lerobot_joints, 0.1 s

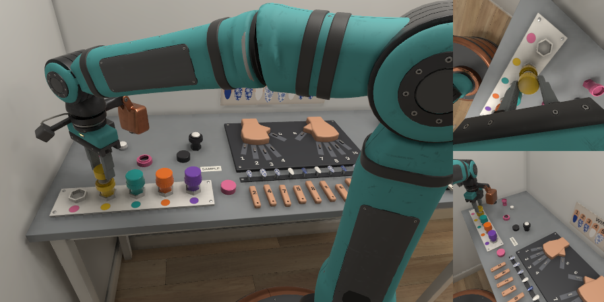R joints -70 -1 108 0 73 100, 262 539 91, 0 0 -100, 51 86 0, 40. Camera -226 234 527, 81 3 -59, 8 -100 5
{"j1.pos": -69.6, "j2.pos": -0.8, "j3.pos": 108.1, "j4.pos": -0.2, "j5.pos": 72.8, "j6.pos": 100.1, "grip.pos": 36}

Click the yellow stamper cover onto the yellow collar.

{"j1.pos": -69.7, "j2.pos": -0.8, "j3.pos": 108.2, "j4.pos": 0.0, "j5.pos": 72.6, "j6.pos": 100.2, "grip.pos": 27}
